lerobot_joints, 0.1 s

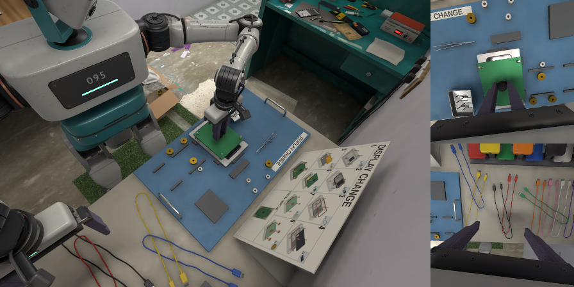R joints 110 46 -87 95 106 -106 51, 460 -242 1059, 0 0 -100, 0 -100 0, 128. L joints 85 65 -78 125 92 -97 66, 365 265 923, 0 0 -100, 11 -99 0, 27. Torso joints 326. Base. Camera 661 -81 1598, -35 39 -85, 65 76 8
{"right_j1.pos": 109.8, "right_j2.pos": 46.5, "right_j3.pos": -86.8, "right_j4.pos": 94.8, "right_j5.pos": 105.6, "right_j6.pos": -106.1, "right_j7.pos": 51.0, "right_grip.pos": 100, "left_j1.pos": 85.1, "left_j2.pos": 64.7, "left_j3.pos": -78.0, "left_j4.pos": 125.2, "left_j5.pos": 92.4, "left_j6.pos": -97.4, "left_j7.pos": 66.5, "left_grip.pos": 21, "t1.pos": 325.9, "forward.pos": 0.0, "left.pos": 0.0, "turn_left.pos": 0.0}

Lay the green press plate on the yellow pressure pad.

{"right_j1.pos": 109.8, "right_j2.pos": 46.4, "right_j3.pos": -86.8, "right_j4.pos": 94.8, "right_j5.pos": 105.6, "right_j6.pos": -106.1, "right_j7.pos": 51.0, "right_grip.pos": 100, "left_j1.pos": 84.9, "left_j2.pos": 65.0, "left_j3.pos": -77.9, "left_j4.pos": 125.1, "left_j5.pos": 92.4, "left_j6.pos": -97.1, "left_j7.pos": 66.2, "left_grip.pos": 33, "t1.pos": 325.8, "forward.pos": 0.0, "left.pos": 0.1, "turn_left.pos": 0.0}
